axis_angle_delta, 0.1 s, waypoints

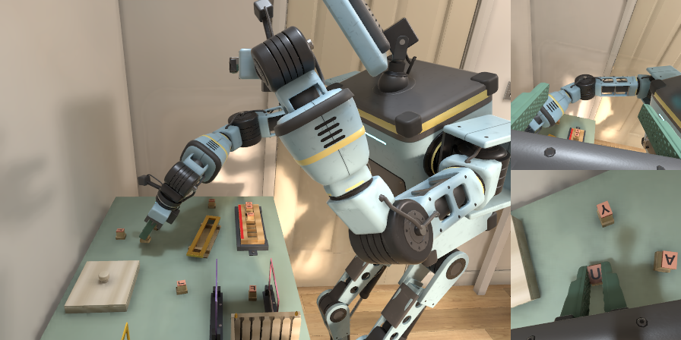R 710 -162 44, 49 -21 -85, -40 -92 -1, 15. L 464 59 530, -25 -94 -22, -97 25 2, 110. Base. Camera 737 743 651, -32 -85 -42, -94 34 4

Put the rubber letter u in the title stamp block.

right position: -5.2 0.9 4.2; rotation: 0.93 0.02 -0.37 0.5; gripper: 0.7
left position: 0.0 0.0 0.1; rotation: -0.45 0.48 0.75 0.1
base: 0.0 0.0 0.0
